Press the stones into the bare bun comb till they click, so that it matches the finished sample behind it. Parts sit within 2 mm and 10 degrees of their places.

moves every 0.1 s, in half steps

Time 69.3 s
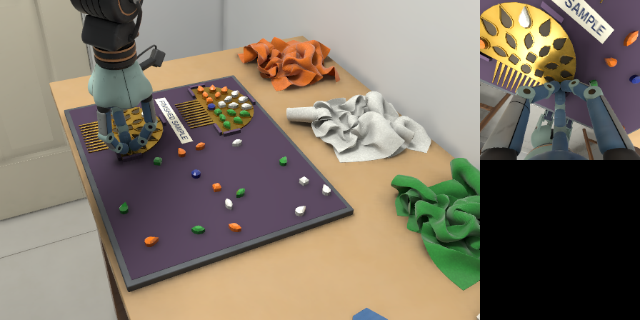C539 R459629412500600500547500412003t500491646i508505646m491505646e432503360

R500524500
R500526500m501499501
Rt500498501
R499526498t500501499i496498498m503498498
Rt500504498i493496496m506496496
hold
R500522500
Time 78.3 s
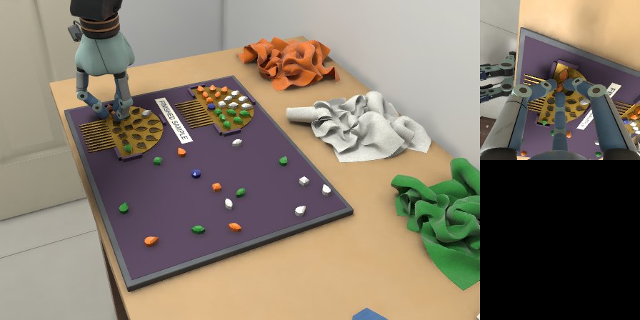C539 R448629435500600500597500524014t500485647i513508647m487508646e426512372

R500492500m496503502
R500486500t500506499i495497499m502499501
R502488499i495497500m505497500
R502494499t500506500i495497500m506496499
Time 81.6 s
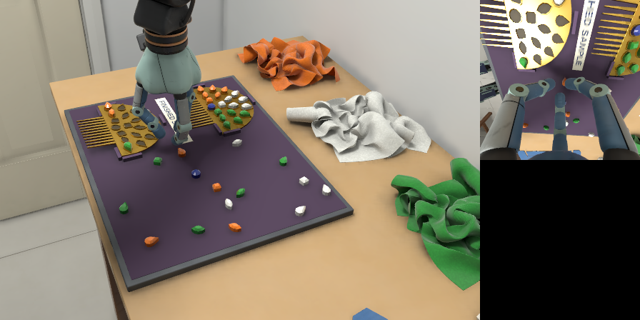C539 R479622410500600500600500499019t500482647i515509647m485509646e438505357

R572502440500516500500
R572502440500516500500
R572500442499518498500
R570500443499518498500
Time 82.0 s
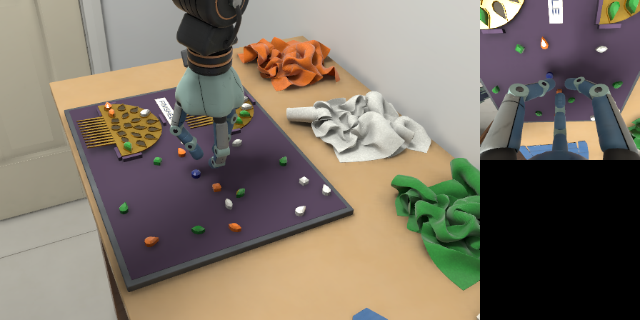C539 R495622397500600501599500486019t500482647i515509647m485509646e445506350

R564502449498514501500
R552502457498512501500
R537502470499508498500
R520502483499504498500
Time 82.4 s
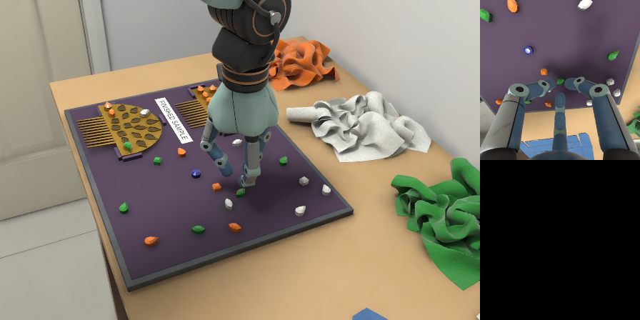C539 R505622389500600500598500478019t500482647i515509647m485509646e450508346

R508502493
hold
R500500500
hold
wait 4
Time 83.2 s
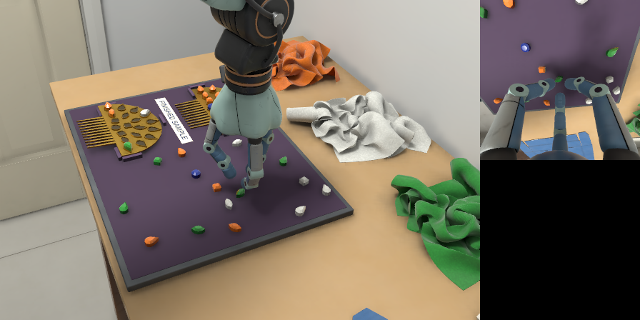C539 R506623388500600500598500478019t500482647i515509647m485509646e451508346

R501514502t500502499i497498498m502498499
R501528502500498500500
R501532502i498499499m502499499
R500526500i499499500
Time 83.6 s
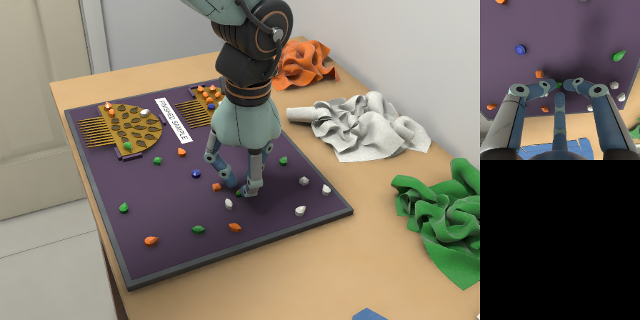C539 R506628389500600500598500479015t500484646i513507645m487508645e452511347

R500518500
R500510500
hold
R500502500
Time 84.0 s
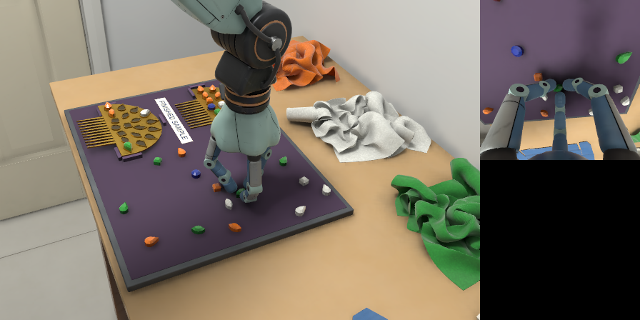C539 R506630388500600500598500479014t500484646i513507645m487508645e453512348

Rt500503501i498499501m502499501
hold
Rt500503501i497499501
Rt500505500i496498500m503498500
Rt500505500i495498500m504498500
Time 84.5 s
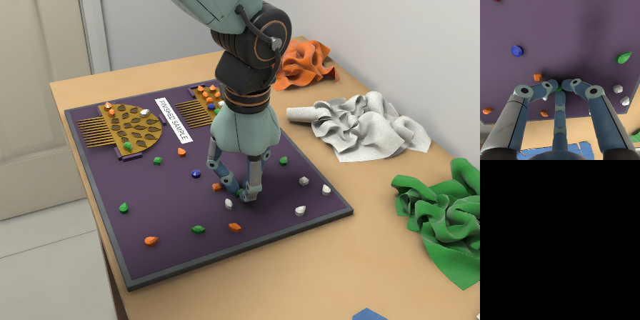C539 R506630389500600500598500479009t500488647i510506647m488507647e453512348

Rt500502499i497498499m502498499
Rt500502498i497498498m503498498
hold
hold
Rm502499499
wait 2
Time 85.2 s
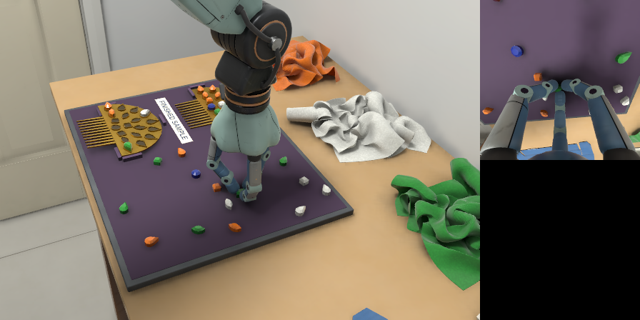C539 R506630389500600500598500479009t500488647i510506647m489507647e453512348

R500494500
R500486500
R496476501500496500500
R491472505500490500500
